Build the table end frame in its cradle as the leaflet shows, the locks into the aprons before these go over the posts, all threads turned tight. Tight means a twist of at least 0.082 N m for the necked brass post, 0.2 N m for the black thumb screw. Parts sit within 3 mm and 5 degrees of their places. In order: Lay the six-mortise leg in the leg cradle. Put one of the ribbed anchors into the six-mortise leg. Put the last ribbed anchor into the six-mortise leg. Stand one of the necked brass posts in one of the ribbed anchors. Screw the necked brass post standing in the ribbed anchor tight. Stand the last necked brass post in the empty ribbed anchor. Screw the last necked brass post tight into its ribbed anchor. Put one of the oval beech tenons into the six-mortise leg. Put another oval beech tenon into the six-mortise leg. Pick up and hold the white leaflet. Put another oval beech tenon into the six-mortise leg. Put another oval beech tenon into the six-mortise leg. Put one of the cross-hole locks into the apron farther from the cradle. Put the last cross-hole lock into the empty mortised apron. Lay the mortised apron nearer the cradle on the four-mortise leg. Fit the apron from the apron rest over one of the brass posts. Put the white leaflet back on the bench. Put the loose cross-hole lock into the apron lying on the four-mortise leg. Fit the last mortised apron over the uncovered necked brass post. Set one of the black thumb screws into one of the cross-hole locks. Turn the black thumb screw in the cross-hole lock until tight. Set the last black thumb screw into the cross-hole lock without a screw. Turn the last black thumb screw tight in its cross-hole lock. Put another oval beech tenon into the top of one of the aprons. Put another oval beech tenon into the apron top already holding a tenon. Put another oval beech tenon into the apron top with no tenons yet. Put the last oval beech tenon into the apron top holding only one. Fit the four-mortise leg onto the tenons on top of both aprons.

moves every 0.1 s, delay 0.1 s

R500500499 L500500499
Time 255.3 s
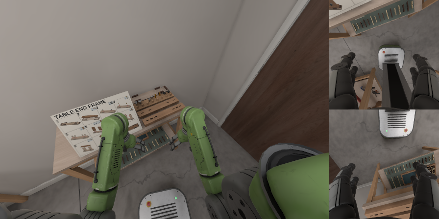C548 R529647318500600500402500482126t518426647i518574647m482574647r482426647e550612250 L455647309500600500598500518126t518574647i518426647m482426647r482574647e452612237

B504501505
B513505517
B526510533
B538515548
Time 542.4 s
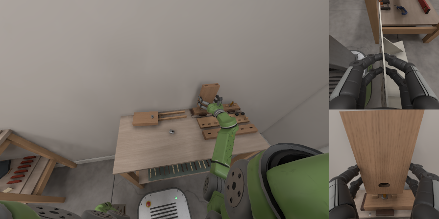C548 R575629393485518597599500515097t518443647i518556646m482556647r482443646e553627263 L420756200510571430401502488000t519503645i518491645m482491645r482504645e455647234

R500505499
R500505499
R500507499
R500509499
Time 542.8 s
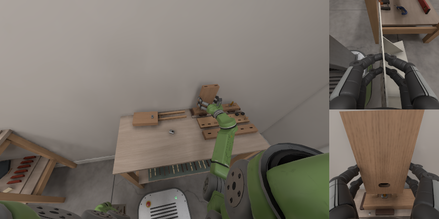C548 R575632393485518597599500515097t518443647i518556646m482556647r482443646e553627262 L420756200510571430401501488000t519503645i518491645m482491645r482504645e455647234

R500510498
R500509498
R501509499
R500510499
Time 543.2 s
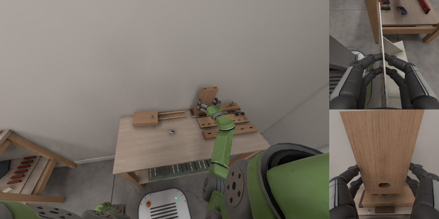C548 R575636393485518597599499516097t518443647i518556646m482556647r482443646e553629262 L420756200510571430401502488000t519503645i518491645m482491645r482504645e455647234

R500510499
R500509499
R500505499
R500501498
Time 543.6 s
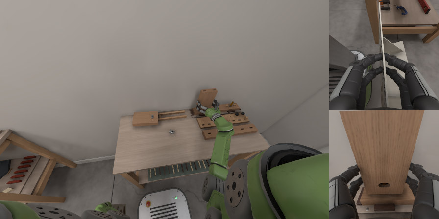C548 R575641393485518597599500516097t518443647i518556646m482556647r482443646e553630262 L420756200510571430401502488000t519503645i518491645m482491645r482504645e455647234

R500500498
hold
R500499499
R500496499
R500493499
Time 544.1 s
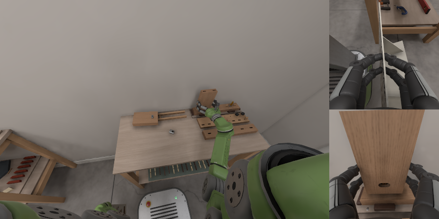C548 R575641393485517597599500515097t518443647i518556646m482556647r482443646e553630262 L420756200510571430401502488000t519503645i518491645m482491645r482504645e455647234

R500490499
R500491499
R500493499
hold
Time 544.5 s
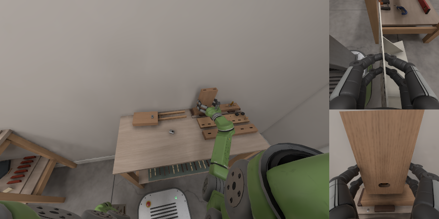C548 R575638393485518597599500515097t518443647i518556646m482556647r482443646e553630262 L420756200510571430401501488000t519503645i518491645m482491645r482504645e455647234

hold
hold
R500493498
R500488498
R500482499
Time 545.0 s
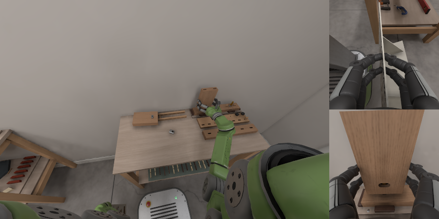C548 R575637393485518597599499515097t518443647i518556646m482556647r482443646e553629262 L420756200510571430401501488000t519503645i518491645m482491645r482504645e455647234

R499481499
R499483499
R500488499
R500495499m499449492r499552492
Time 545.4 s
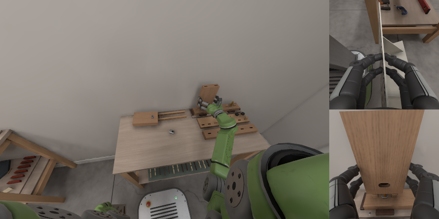C548 R575630393485518597599500515097t518443647i518556646m482556647r482443646e553628262 L420756200510571430401502488000t519503645i518491645m482491645r482504645e455647234

R500501499
R500505498 Lt499474483r500468478
R500505498
R500507499
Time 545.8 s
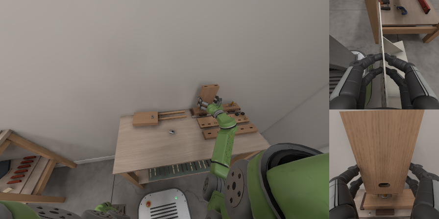C548 R575632393485518597599499515097t518443647i518556646m482556647r482443646e553628262 L420756200510571430401501488000t519503645i518491645m482491645r482504645e455647234

R500509499
R500510499
R500509499
R500510498
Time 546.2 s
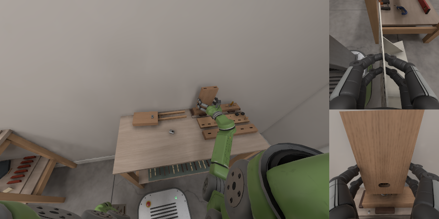C548 R575636393485518597599500516097t518443647i518556646m482556647r482443646e553629262 L420756200510571430401502488000t518503645i518491645m482491645r482504645e455647234

R500510498
R500510499
R500509499
R500505499
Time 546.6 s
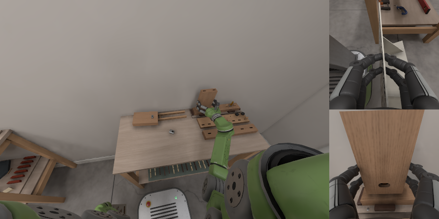C548 R575640393485518597599500516097t518443647i518556646m482556647r482443646e553630262 L420756200510571430401502488000t518503645i518491645m482491645r482504645e455647234

hold
hold
hold
R500499499
R500495499
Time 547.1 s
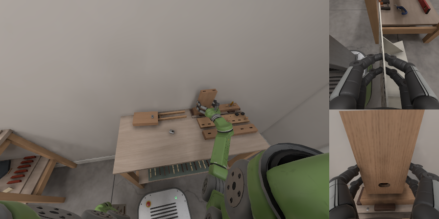C548 R575641394485517597599499515097t518443647i518556646m482556647r482443646e553631263 L421756200510571430401502488000t518503645i518491645m482491645r482504645e455647234

R500493499e500495500
R500489499e500495501
Re500497500
Le504503499
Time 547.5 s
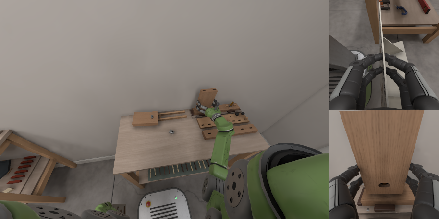C548 R575640393485518597599500516097t518443647i518556646m482556647r482443646e553630262 L420756200510571430401501488000t518503645i518491645m482491645r482504645e454647234

R500498499
hold
hold
hold
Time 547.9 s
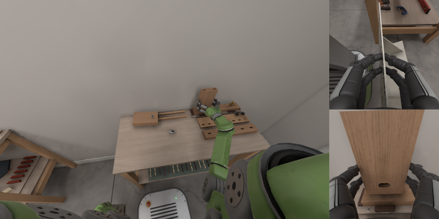C548 R575638393485518597599500515097t518443647i518556646m482556647r482443646e553630262 L420755200510571430401502488000t518503645i518491645m482491645r482504645e456647234

hold
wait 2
R500493498
R500487498
R501481498501500501500
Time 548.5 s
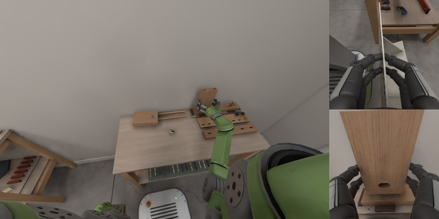C548 R575638393485518597599500515097t518443647i518556646m482556647r482443646e553629262 L420755200510571430401501488000t518503645i518491645m482491645r482504645e455647234

R501479498
R500482498
R500487498e500494500
R500496498e500496500
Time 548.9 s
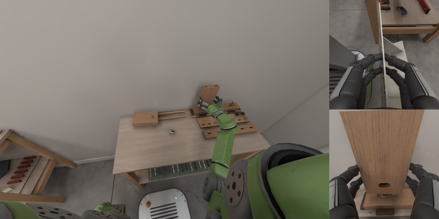C548 R575631393485517597599500515097t518443647i518556646m482556647r482443646e553628262 L420756200510571430401502488000t518503645i518491645m482491645r482504645e455647234

R500501499e500499500
R500505499e500502500
R500505499e500502500
R500507499
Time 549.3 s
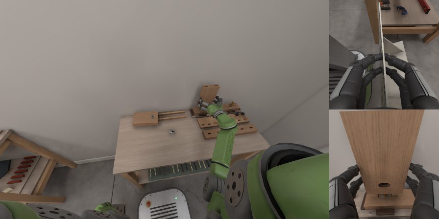C548 R575631393485517597599500515097t518443647i518556646m482556647r482443646e553627262 L420756200510571430401502488000t518503645i518491645m482491645r482504645e455647234

R500508499
R500509498
R500510498
R500510499
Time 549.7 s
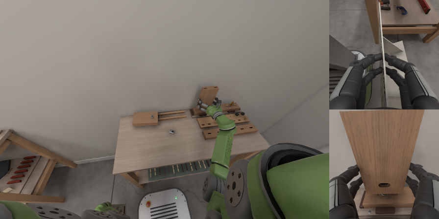C548 R575635393485517597599500516097t518443647i518556646m482556647r482443646e553628262 L420756200510571430401501488000t518503645i518491645m482491645r482504645e455647234

R500510499
R500510499
R500509498
R500506498
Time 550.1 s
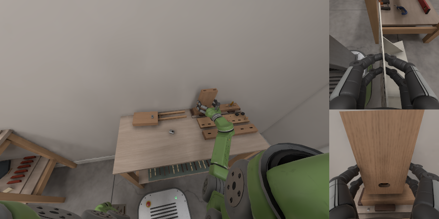C548 R575640393485517597599500516097t518443647i518556646m482556647r482443646e553630262 L420756200510571430401502488000t518503645i518491645m482491645r482504645e455647234

hold
hold
hold
R500498500
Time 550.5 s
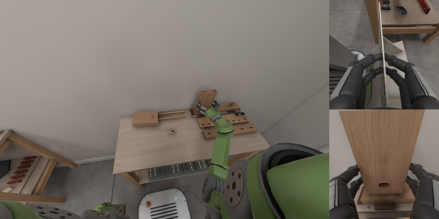C548 R575641393485516597599500515097t518443647i518556646m482556647r482443646e553630262 L421756201510571430401502488000t518503645i518491645m482491645r482504645e455647235

R500495500
R500492499
R500490499
hold
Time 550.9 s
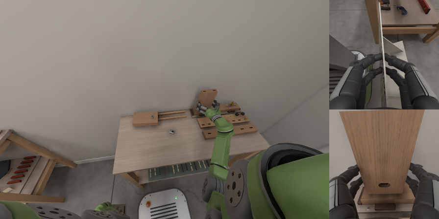C548 R575640393485517597599500516097t518443647i518556646m482556647r482443646e553630261 L420756200510571430401501488000t518503645i518491645m482491645r482504645e455647234

hold
hold
hold
Rt501532498i499450492m499449492r499553492
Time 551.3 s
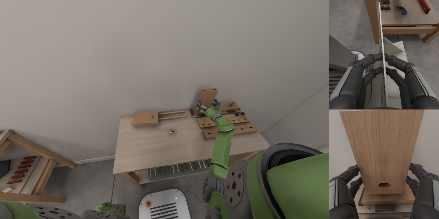C548 R575639393485517597599500516097t518443647i518556646m482556647r482443646e553630262 L420756200510571430401502488000t518503645i518491645m482491645r482504645e455647234

hold
R500496498i499450492m499449492r499553492
R500491499i499450492m499449492r499553492
R501485499
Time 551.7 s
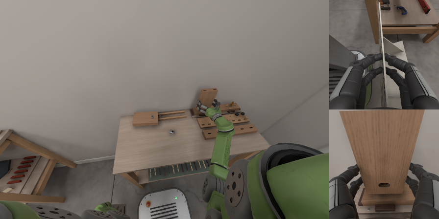C548 R575638393485517597599500516097t518443647i518556646m482556647r482443646e553630262 L420756200510571430401501488000t518503645i518491645m482491645r482504645e455647234

R501480499500500499500
R501480499
R500482500
R500489499
